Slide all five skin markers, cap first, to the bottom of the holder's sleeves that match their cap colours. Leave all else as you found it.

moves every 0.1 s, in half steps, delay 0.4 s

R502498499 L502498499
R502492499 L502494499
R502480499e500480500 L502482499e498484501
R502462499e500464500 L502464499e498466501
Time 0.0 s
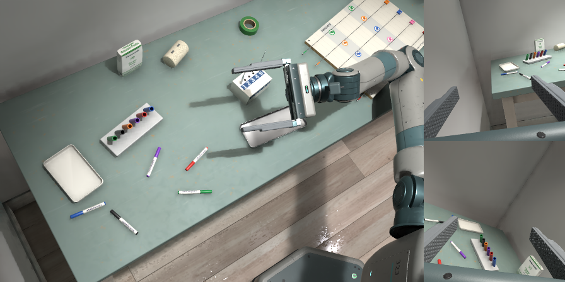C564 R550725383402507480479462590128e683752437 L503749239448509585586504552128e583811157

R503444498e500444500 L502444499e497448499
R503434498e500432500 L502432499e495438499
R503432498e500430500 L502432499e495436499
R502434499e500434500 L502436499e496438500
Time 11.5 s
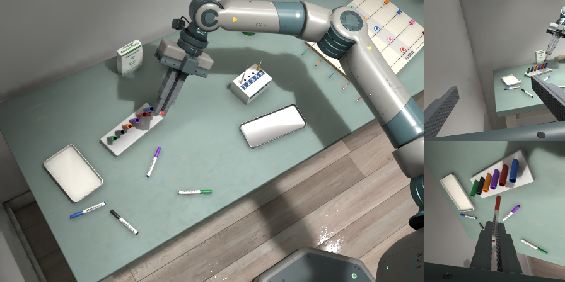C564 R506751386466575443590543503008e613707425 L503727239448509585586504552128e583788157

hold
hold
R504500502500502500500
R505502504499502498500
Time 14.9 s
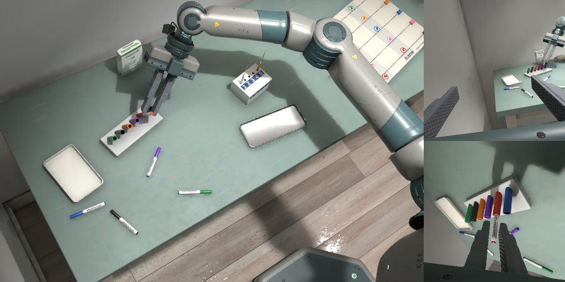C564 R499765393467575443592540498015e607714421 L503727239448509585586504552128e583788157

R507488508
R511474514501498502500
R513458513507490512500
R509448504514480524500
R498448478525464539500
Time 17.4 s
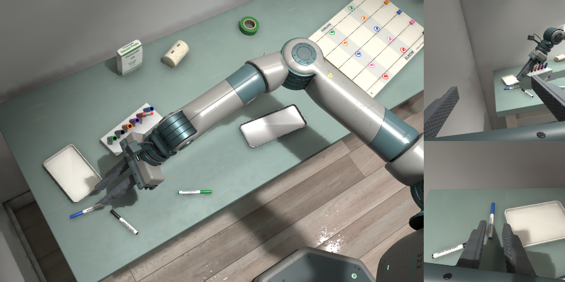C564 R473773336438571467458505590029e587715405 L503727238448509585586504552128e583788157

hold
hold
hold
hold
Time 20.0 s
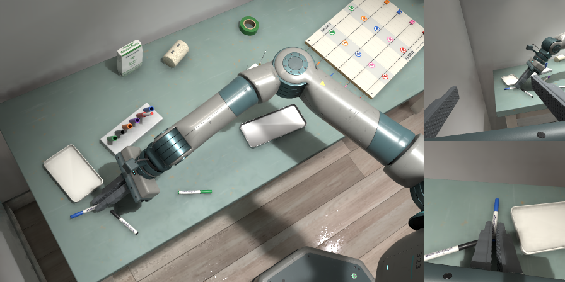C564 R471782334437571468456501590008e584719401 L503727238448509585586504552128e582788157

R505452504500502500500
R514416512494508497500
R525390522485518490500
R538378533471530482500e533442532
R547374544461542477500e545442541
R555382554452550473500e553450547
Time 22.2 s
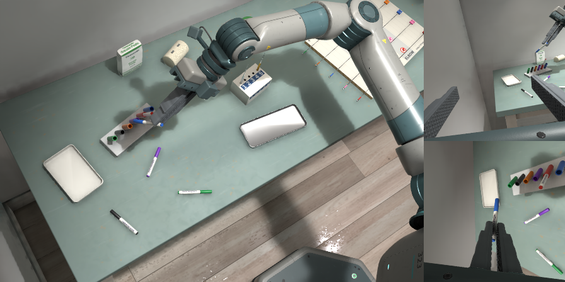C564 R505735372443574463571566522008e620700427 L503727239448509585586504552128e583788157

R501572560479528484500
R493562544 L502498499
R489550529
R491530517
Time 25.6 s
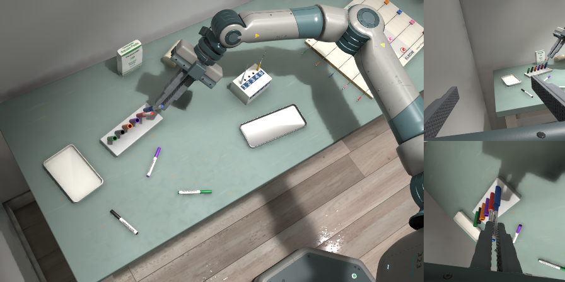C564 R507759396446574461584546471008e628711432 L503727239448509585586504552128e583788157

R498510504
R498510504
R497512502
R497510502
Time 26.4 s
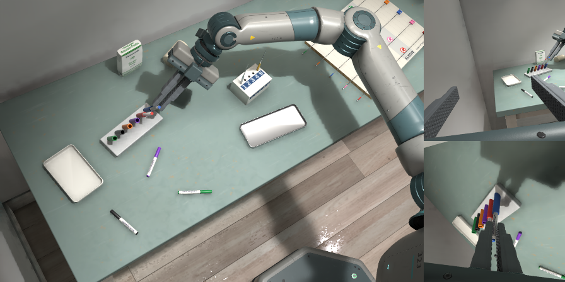C564 R505764397446574461584546471008e626713432 L503727239448509585586504552128e583788157

hold
R500500500500500500510
R500500500500500500507
hold
hold
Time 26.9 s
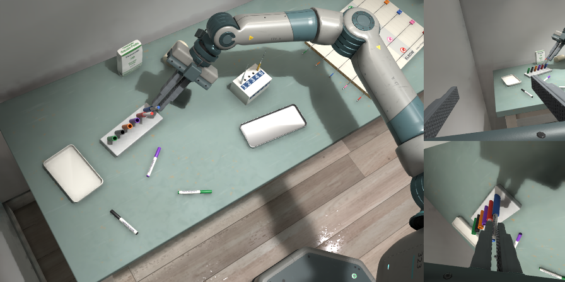C564 R505764398446574461584546471008e626714431 L503727239448509585586504552128e583788157

R503496498
hold
hold
R509488504
R517476509502500499500
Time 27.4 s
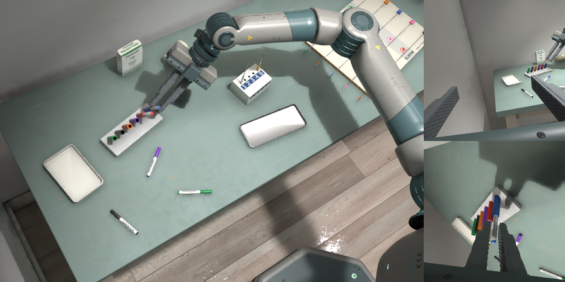C564 R504765398446574461584545471015e626714431 L503727239448509585586504552128e583788157

R527460510509502495500
R531452505517504490500
R527454491528508484500
R518460475536510479500
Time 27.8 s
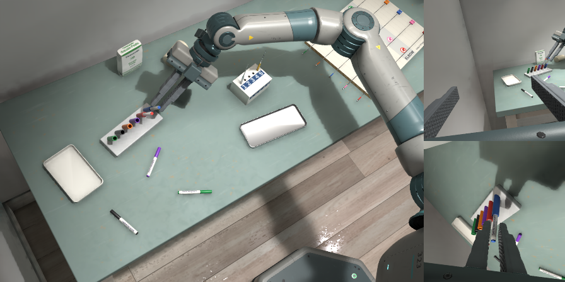C564 R505764398446574461584546471015e626714431 L503727239448509585586504552128e583788157

R510470462541512476500
R504476456545512474500
R499484452547512473500e411422439
R497490448547512473500
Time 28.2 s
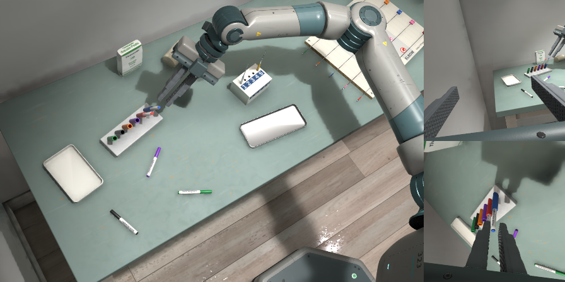C564 R509758398449581469586543473015e628709432 L503727239448509585586504552128e583788157

R495496445547512473500
R494502443546512471505
R493506441546512471500
R492510440546514471505
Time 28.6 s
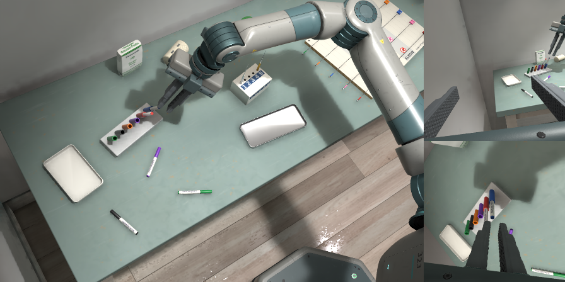C564 R509754391461592492590537477015e618698426 L503727239448509585586504552128e583788157

R491516438546512471500
R490520439544512472503
R490524439544512472500
R490530439543512470500
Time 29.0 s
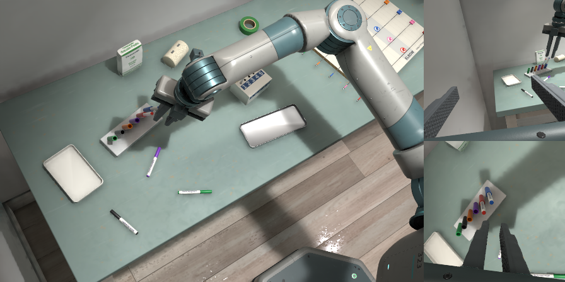C564 R508755382476596517594528479025e602688413 L503727239448509585586504552128e583788157

R491536441544512469500
R491542441544512469500
R490550443543512470500
R492556447541512471503
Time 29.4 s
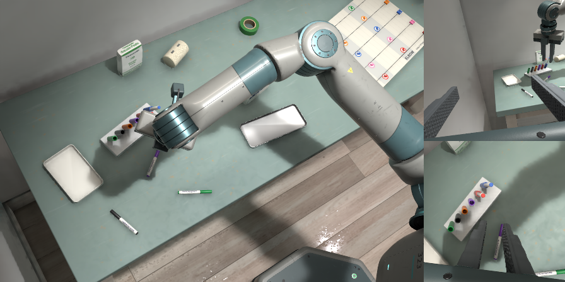C564 R506758373493591540596518478028e584684393 L503727238448509585586504552128e583788157

R493560457539510475500
R497560467532508479500
R499554479521506488500
R503548489
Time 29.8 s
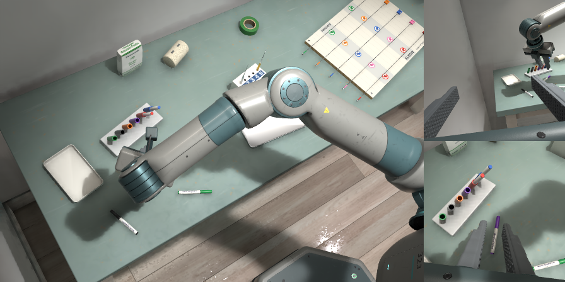C564 R504765364511579560596506474028e569690369 L503727238448509585586504552128e583788157

R503532498
hold
hold
hold
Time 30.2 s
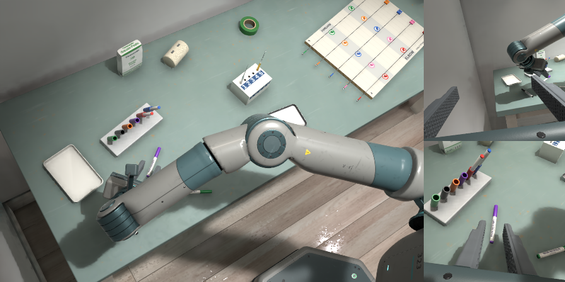C564 R503775359523567571595500469031e561704348 L503727238448509585586504552128e583788157

hold
hold
hold
R504498502
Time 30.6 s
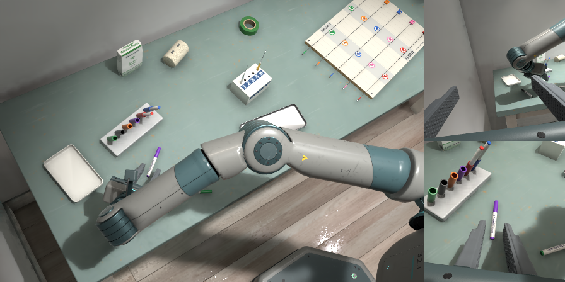C564 R503778358523566572595500469031e560707346 L503727238448509585586504552128e583788157

R505498504
hold
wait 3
R502504508
R504510514
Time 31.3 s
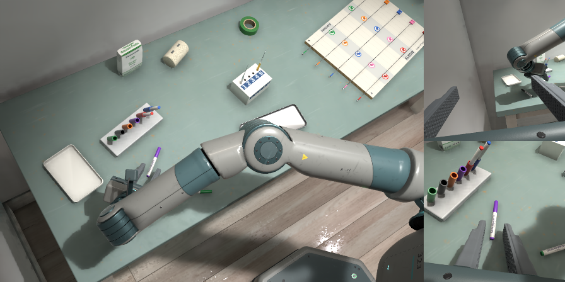C564 R503778359523566572595500469031e560707347 L503727238448509585586504552128e583788157

R504514514499500498500
R504512511
R503508505
R504506502
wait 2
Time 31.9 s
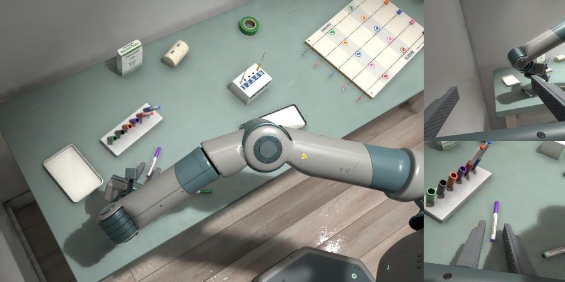C564 R503779360523566572595500469031e560708347 L503727238448509585586504552128e583788157

R503500501500500500469
hold
hold
hold
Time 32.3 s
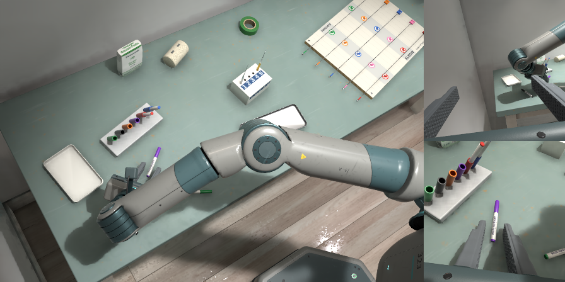C564 R503781361523566571595499469031e560709348 L503727238448509585586504552128e583788157

hold
hold
R504476502500498500500
R504454507497494495500
R503432512492478479500
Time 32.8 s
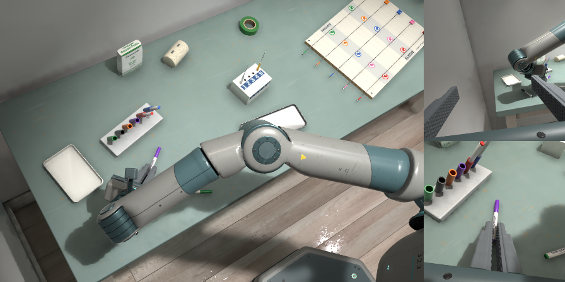C564 R503781360524566572595499469008e560709347 L503727238448509585586504552128e583788157

R503424517486464460500
R502426520482450446500
R502432522479444440500
R501442525480442438500
R502448527480440438500
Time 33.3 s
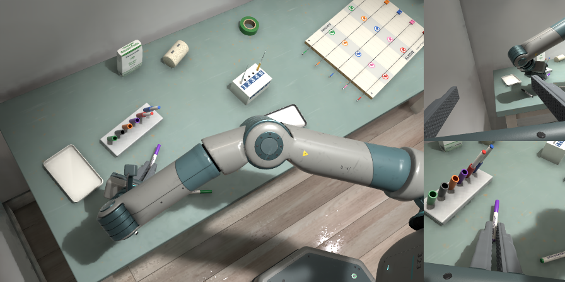C564 R503776361523566572596496473008e561705349 L503727238448509585586504552128e583788157

R502454527480440438500
R502456527480440438500
R502460527478440439500
R502464527478440439500
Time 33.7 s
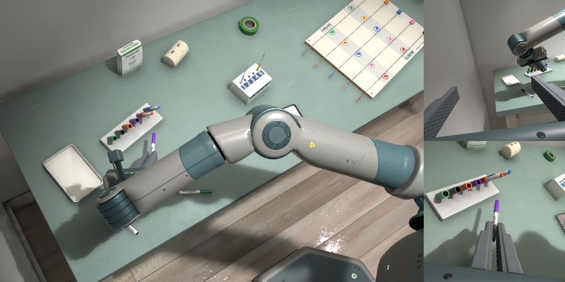C564 R503765364523567571594465502008e562699352 L503727238448509585586504552128e583788157

R501468525478438439500
R499470526480438438500
R499472526480438438500
R498474529480438438500
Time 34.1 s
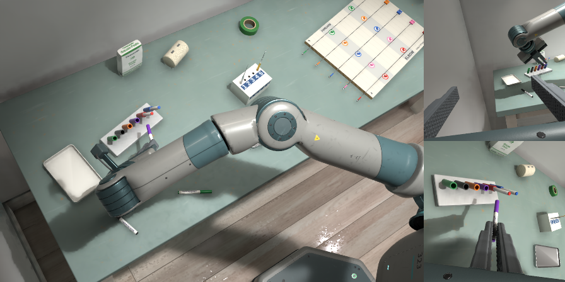C564 R503758368523567571571439535008e564694354 L503727238448509585586504552128e583788157

R498478529480438438500
R497482530480438438500
R497486530480438438500
R495490531479440440500
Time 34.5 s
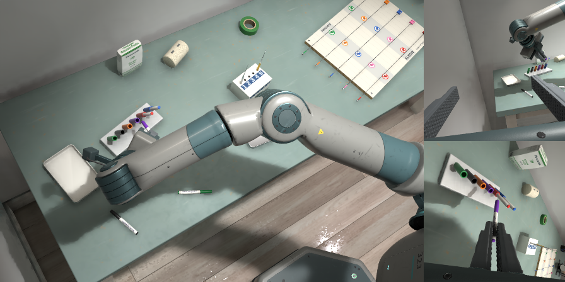C564 R502754372522568570532427560008e565692357 L503727238448509585586504552128e583788157

R494498529482446446500
R495504526485454455500
R493514523489468469500
R492518521494482482500
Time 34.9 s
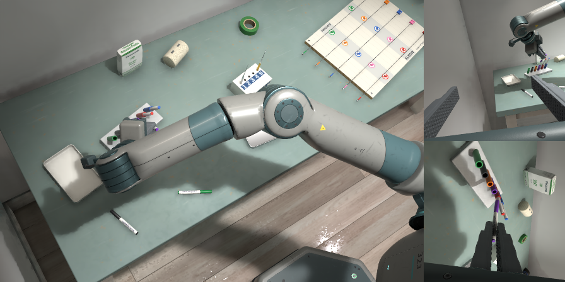C564 R502751376522568570485432571008e566690359 L503727238448509585586504552128e583788157

R493516516497492490500
hold
hold
hold
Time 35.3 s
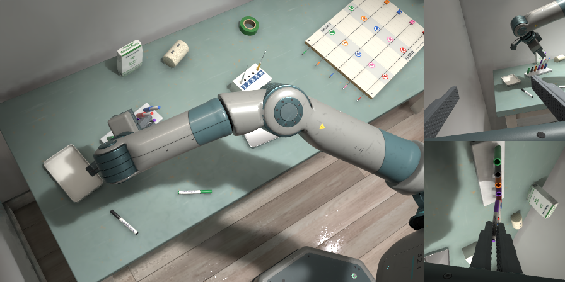C564 R500751380522569569450447568008e566691360 L503727238448509585586504552128e583788157

hold
hold
R500500504500498500500
R499502505499498498500
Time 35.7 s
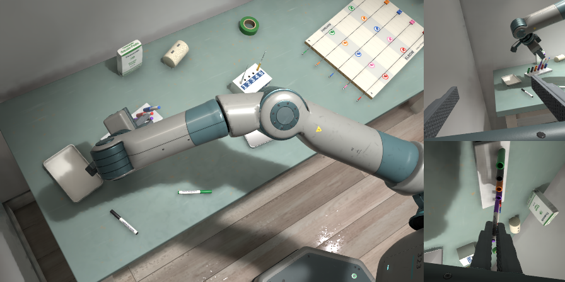C564 R499754382522569569445450567008e565694359 L503727238448509585586504552128e583788157

R498506508
R498508508
R497512506
R497512506
R497514506
R497512506
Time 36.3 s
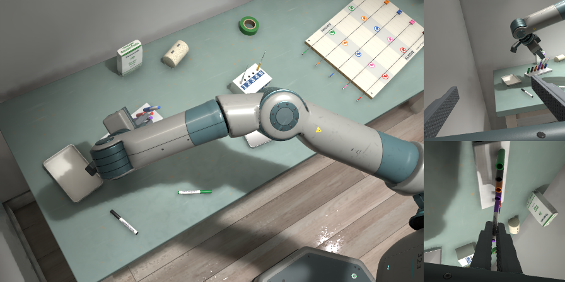C564 R498754383522569569444451567008e565694359 L503727238448509585586504552128e583788157

R497512506
R497512506
R497512506
R497512506
